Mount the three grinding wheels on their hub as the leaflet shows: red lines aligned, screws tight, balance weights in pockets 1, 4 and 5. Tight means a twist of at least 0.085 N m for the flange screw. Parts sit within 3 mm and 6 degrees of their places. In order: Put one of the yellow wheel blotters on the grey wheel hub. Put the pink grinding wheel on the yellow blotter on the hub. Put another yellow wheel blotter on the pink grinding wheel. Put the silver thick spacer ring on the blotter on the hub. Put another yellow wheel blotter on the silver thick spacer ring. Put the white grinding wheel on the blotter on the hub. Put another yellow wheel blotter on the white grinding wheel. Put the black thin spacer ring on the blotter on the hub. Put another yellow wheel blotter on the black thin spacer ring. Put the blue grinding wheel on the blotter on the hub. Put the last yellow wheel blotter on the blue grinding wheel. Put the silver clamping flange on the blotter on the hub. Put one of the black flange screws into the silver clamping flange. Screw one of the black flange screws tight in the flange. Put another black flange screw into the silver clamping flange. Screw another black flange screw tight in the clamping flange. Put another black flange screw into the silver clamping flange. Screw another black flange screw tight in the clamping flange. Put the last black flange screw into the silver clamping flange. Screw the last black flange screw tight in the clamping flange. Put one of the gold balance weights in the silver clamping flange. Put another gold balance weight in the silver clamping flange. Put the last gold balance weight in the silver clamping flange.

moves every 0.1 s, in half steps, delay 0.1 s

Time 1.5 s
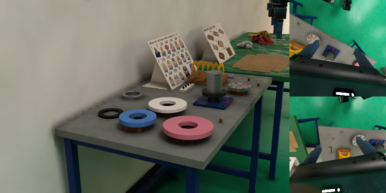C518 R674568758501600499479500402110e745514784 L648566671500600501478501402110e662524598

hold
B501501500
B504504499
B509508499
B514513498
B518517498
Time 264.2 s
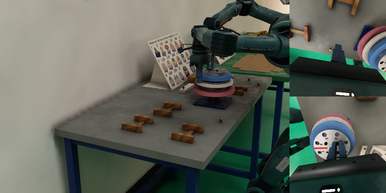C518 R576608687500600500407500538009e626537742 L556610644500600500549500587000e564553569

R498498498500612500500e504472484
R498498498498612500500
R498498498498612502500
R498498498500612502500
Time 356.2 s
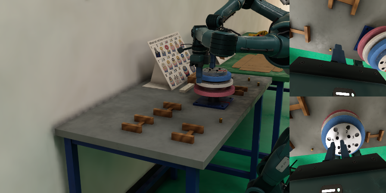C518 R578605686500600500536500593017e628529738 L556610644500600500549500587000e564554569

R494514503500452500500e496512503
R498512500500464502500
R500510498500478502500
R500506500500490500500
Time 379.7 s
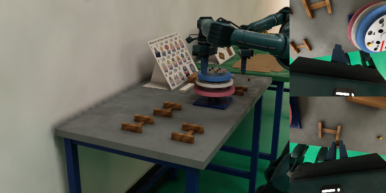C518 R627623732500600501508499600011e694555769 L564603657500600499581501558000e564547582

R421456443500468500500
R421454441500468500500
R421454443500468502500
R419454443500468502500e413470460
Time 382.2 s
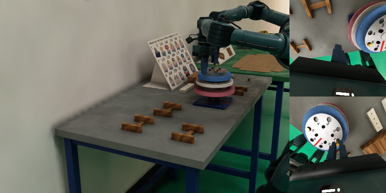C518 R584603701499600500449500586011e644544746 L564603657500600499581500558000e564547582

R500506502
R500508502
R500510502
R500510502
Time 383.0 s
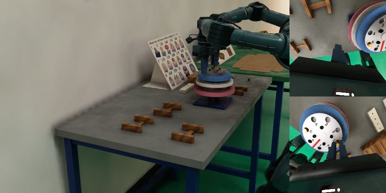C518 R584606701499600500449500586011e644546747 L564603657500600499581500558000e564547582

R500512502
R500508502
hold
hold
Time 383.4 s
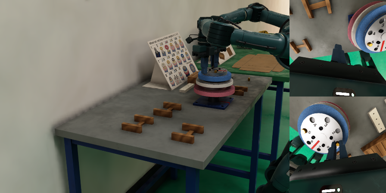C518 R584608701499600500449500586011e644547747 L564603657500600499581500558000e564547582

R502502500500500500510
R502502500500500500509
hold
hold
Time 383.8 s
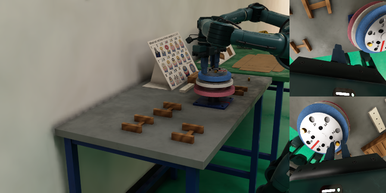C518 R584608701499600500449500586020e644547747 L564603658500600499581500558000e564547582

R498496500
R498490500 L500500498502498500500
R503484504500502500500 L501500496
R514480514500504500500 L503500494500496500500
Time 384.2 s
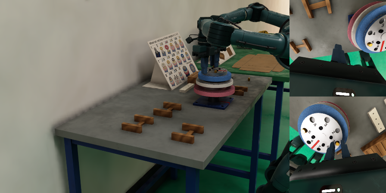C518 R584607701499600500449500586020e644546747 L564603657500600500581500559000e564547582

R530492534500508500500 L503500492500496500500
R547512557500516500500e557498544 L503500490500494500500
R561528571500520500500 L504500488500492500500
R566532578500522500500 L504502486500490500500
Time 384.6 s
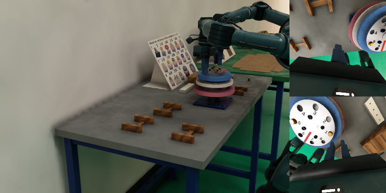C518 R591607710499600500457500590020e651545752 L564603655500600500578500562000e565547580

R568534578500522498500 L504504484500490500500
R568534578500522498500 L504504484500488500500
R568534578500522498500 L504504484498486500500
R568534578500522500500 L506506483498486500500
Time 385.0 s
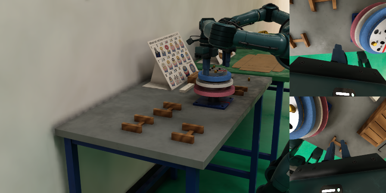C518 R605614726499600500471500596020e668549763 L565603652500600500573500568000e565548577

R568536578500522500506e588518522 L506508483500486500500
R566536578500522500500 L504510482500484500500
R566534578500522498500 L504510482500484500500
R568534578500522498500 L504512486500486500500
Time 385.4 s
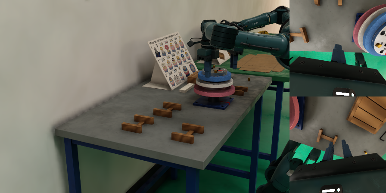C518 R619621743499600500487500599026e687554768 L566605649500600500565500576000e566548574

R568534578500522500500 L504512488500486500500
R566534578500522500500 L504512488500486500500
R566534578500522500500 L504510488500486500500
R566534578500522498500 L501510490500488500500
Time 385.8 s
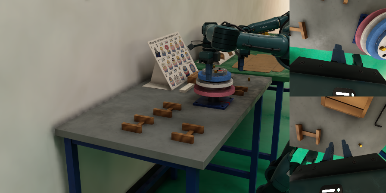C518 R633629759500600499503501600026e705559769 L567608646500600500557500582000e566549571

R566534578502522498500 L501508492500490500500
R567534576502522500500 L501508492500492500500
R558536566500518500500 L503506494500494500500
R545538553500514500500 L503504496500496500500
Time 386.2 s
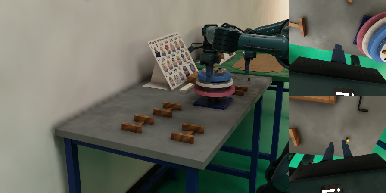C518 R647636775500600500519500598026e719563766 L567609644500600500551500586000e567550569

R528536534500510500500 L500504498500496500500
R514528516
R503516504 L500500498
R500508500 L500500498
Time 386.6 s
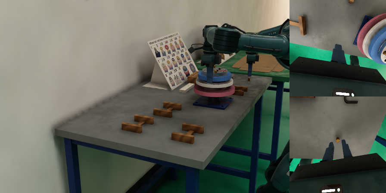C518 R652642781500600499525501597026e722565765 L567610644500600500549500587000e567551569

hold
hold
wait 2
R498502500
R498508500
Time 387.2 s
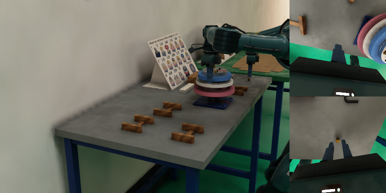C518 R652643781500600500525500597026e722565765 L568610644500600500549500587000e567551568

R498516500
R498520500
R498518500
R500512500
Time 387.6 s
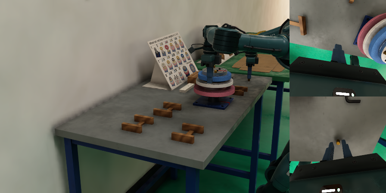C518 R651646781500600500525500597026e721565765 L567610644500600500549500587000e567551568

hold
R500502500
R498500500502500500474
hold
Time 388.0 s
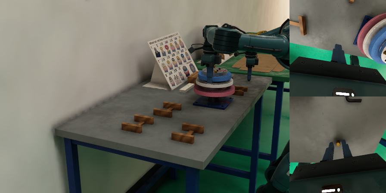C518 R651647781500600500525500597026e720565765 L567610644500600500549500587000e567551568

R500500500500500500500
hold
hold
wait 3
R500492500
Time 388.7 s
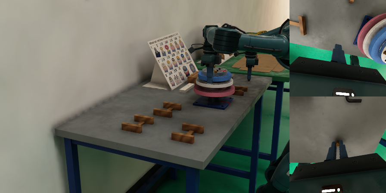C518 R651647781500600500525500597011e720565765 L567610644500600500549500587000e567551568

R498482500
R493462493500498500500
R485444480500494500500
R471430462500488500500e494484503 Le500502500
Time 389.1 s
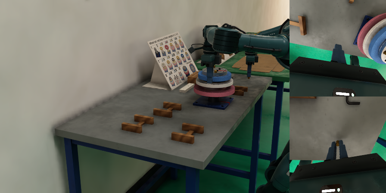C518 R650642780500600500524500597011e721565765 L567610644500600500549500587000e567551568

R459422448500484500500
R452420439500482500500
R450424435498482498500
R448424435498482498500
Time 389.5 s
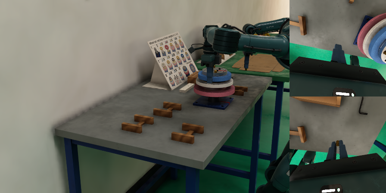C518 R642626769499600501513500599011e718562766 L567610644500600500549500587000e567551568

R448424435500480500500
R446424434500480500500e444466509
R446428434500482500500e437460506
R443438432498482500500e429456501
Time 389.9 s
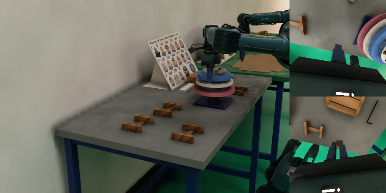C518 R631610755500600501499499600011e707556768 L568610644500600500549500587000e567551568

R441448428498482500500
R440460423500480500500
R436472419500480502500
R433486416500482500500
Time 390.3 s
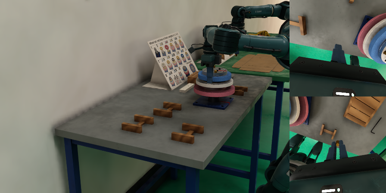C518 R619600740500600501485499599011e691548767 L567610644500600500549500587000e567551568

R429494414500482500500
R429498412500480500500
R429500412498480502500e406482461
R429500414498482502500
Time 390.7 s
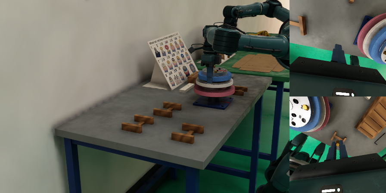C518 R604599722501600501471500596011e671543762 L567610644500600500549500587000e567551568

R429498412500482502500
R429500412500480500500
R429500412500480502500
R429500412500482502500
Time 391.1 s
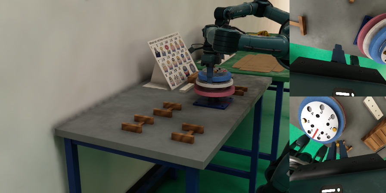C518 R590599703501600500458500591011e651541751 L567610644500600500549500587000e567551568

R429500414500482502500
R438504423500484500500
R448508437500486500500
R465514461500490502500
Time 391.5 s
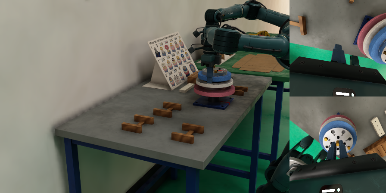C518 R576599685501600500447500585011e635542735 L567610644500600500549500587000e567551568

R482518481
R495518495
R498512500
R500506500
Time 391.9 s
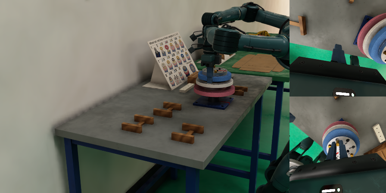C518 R573603681500600500445500583011e631544730 L568610644500600500549500587000e567551568

R500502500
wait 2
R500502500
hold
R500506500
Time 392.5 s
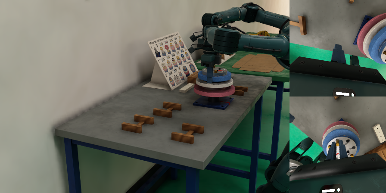C518 R573603681500600500445500583011e631545730 L567610644500600500549500587000e567551568

R498508500
R498512500
R500512500
R502512500
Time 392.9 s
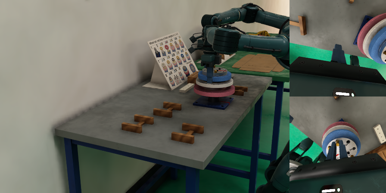C518 R572605681500600500445500583011e630546730 L567610644500600500549500587000e567551568

R500510500e500498500
R500512500
R498510500
R500508502
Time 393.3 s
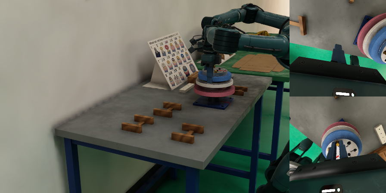C518 R572607681500600500445500583011e630546730 L567610644500600500549500587000e567551568

hold
hold
R500502500500500500510
hold
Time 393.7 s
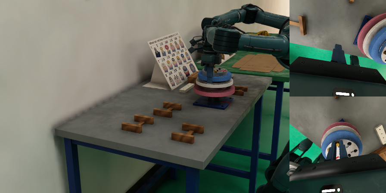C518 R572608681500600500445500583011e630546730 L568610644500600500549500587000e567551568

hold
hold
R500494500
R500488500
